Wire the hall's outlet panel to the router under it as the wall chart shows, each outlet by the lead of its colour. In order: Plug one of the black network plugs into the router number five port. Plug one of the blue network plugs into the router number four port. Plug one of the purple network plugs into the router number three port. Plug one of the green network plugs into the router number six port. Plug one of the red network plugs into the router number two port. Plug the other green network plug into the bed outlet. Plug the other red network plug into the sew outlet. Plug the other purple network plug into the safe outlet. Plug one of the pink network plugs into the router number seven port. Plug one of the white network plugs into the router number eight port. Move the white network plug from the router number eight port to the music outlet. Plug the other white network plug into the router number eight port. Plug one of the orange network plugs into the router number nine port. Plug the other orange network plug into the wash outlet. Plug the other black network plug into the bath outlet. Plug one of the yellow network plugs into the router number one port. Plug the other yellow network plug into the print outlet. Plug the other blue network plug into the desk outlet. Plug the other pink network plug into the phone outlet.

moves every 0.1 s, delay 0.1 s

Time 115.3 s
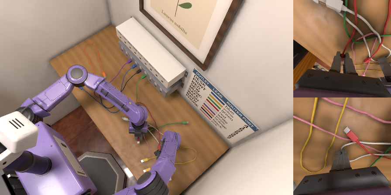C566 R533802310507599508425500566003e503688253 L490791319501595469600499500014e418719377

L483492535498477500500
L484492535498477500500
L484491535498476500500e462491519
L484491536498477500500e462494517
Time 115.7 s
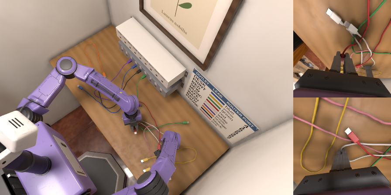C566 R533802310507599508425500566003e504688253 L484787332510594467596499528014e406716386

L483492536498477500500e461494515
L484491537498477500500e463493512
L484491536499477500500e463494510
L486491538499477499500
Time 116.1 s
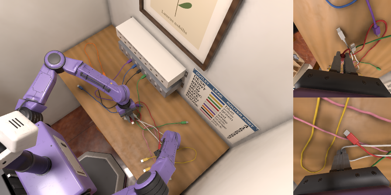C566 R533802310507599508425500566003e503688252 L478784345520593469584500554014e392713392

L486492539499477499500
L487492540499476499500
L487491540499476499500
L487491540500477499500
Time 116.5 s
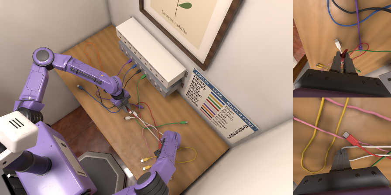C566 R533802310507599508425500566003e503688252 L474781358530592475565500576014e379712395

L487491541500477499500
L487492541500477499500e471500500
L487491542500476499500e472504500
L486491542500477499500e472504499
